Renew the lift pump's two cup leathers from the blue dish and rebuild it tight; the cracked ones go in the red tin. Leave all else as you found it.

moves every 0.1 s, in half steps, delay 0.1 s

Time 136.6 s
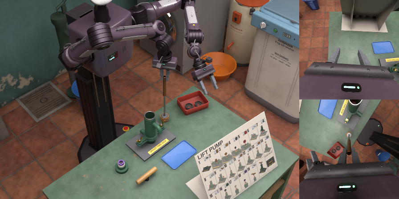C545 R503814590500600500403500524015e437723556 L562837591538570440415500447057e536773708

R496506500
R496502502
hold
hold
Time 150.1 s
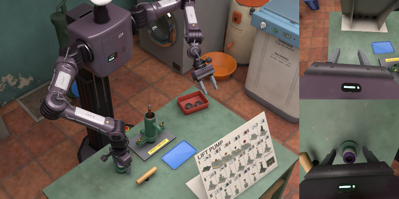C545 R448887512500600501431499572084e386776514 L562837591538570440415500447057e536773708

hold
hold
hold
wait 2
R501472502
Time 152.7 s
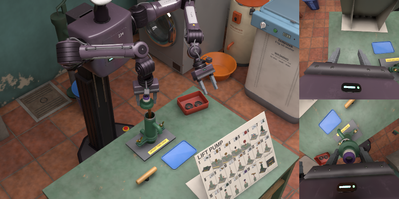C545 R482813551500600500402500483065e411725535 L562837591538570440415500447057e536773708

R504504509500496500500
R499500503502498499500
hold
hold
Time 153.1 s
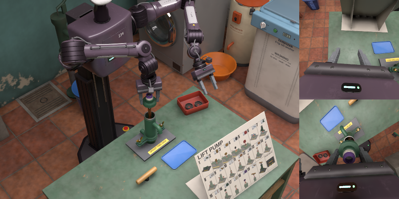C545 R484814553500600501402500480065e412725535 L562837591538570440415500447057e536773708

hold
hold
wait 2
R495498498
hold
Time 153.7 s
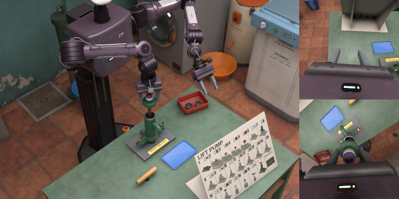C545 R484814553500600501402500480065e412725535 L562837591538570440415500447057e536773708

R496496500
hold
hold
R496518502
R495538504497500499500
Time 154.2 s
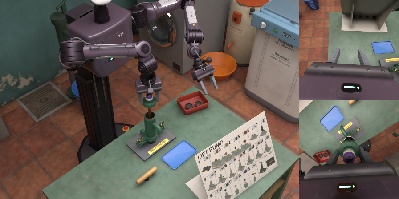C545 R484815553500600501402500480065e412726535 L562837591538570440415500447057e536773708

R495548504
R496546502
R497538499
R496528500
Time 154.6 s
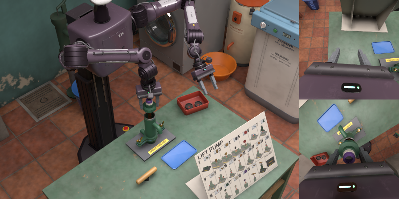C545 R484825553500600499402500480065e415730532 L562837591538570440415500447057e536773708

R496522500500500500500
R496520500
R498520501
R498520501
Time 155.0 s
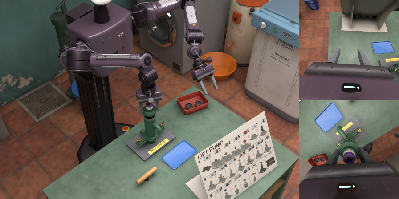C545 R484831553500600499402500480065e417732531 L562837591538570440415500447057e536773708

R496518500
R496516500
R496512500
R496508502
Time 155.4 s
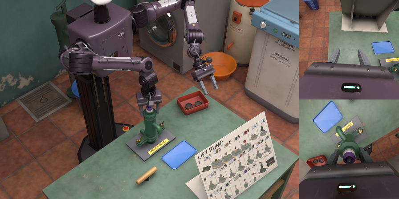C545 R483836553500600500402500480065e419734530 L562837591538570440415500447057e536773708

hold
hold
R496500502500530500500
R496500502500562500500e505512496
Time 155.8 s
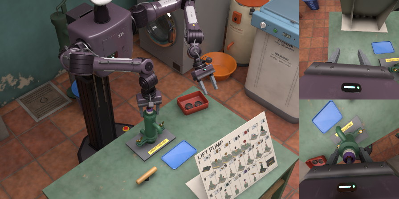C545 R484837553500600499401500483065e419735530 L562837591538570440415500447057e536773708

R496500502500582500500
R496500502500594500500
R496500502502600499500
R495500503502602499500e501520488
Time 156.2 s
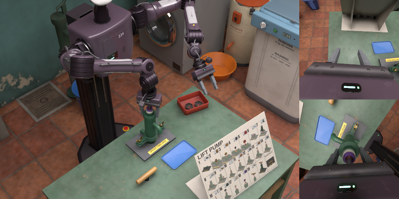C545 R484837553499600499411500546065e419739528 L562837591538570440415500447057e536773708

R495500503500602500500
R495500503500602500500
R493500504500602500500
R493500504500602500500e503518492
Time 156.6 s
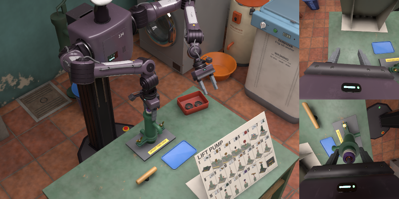C545 R484837553499600500470500595065e419743525 L562837591538570440415500447057e536773708

R493500504500600500500e503498501
R494498505500600500500e504498503
R492498506500602500500e504510498
R492498506500600500500e506500504
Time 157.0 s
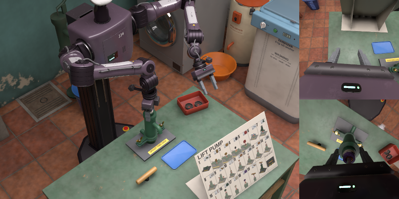C545 R484837553500600500545500589065e418744525 L562838591538570440415500447057e536773708

R493498508501600502500e506496504
R493498508501602502500e505508497
R495498507501602502500e505500502
R495498509503600501500e504498503
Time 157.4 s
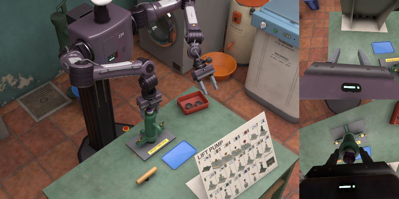C545 R484837552500600500595500532065e418743525 L562837591538570440415500447057e536773708

R495498509502600499500e504510498
R495498509502600499500e503500501
R497498508502600499500e503498501
R497498508502600499500
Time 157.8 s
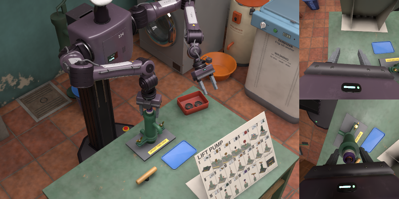C545 R483837552500600499590500457065e419743525 L562837591538570440415500447057e536773708

R497498508502602499500e503502501
R499498507501600497500e502494504
R499498507501588497500
R499500507501570497511
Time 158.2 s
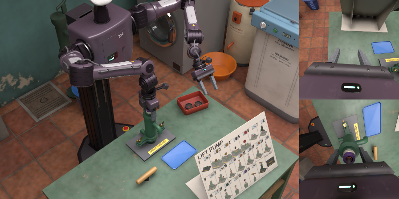C545 R483837553500600500536500407065e418744525 L562837591538570440415500447057e536773708

R499500507502544499500e505502502
R501500506500520500500
R500500504
hold
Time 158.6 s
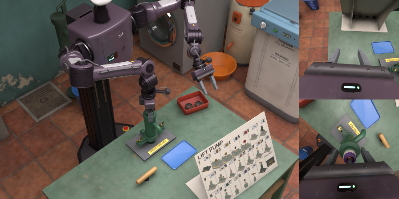C545 R484837554500600500508500400076e419744525 L562837591538570440415500447057e536773708

hold
hold
hold
hold
